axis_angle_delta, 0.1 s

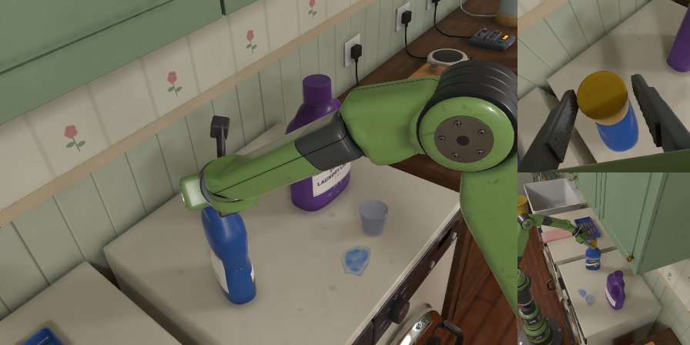R 373 392 247, 76 22 -61, 28 -96 0, 63. Camera -235 292 735, 79 3 -61, -5 -99 -11

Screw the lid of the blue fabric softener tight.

position: 0.0 0.1 0.0; rotation: 0.00 0.00 1.00 7.0
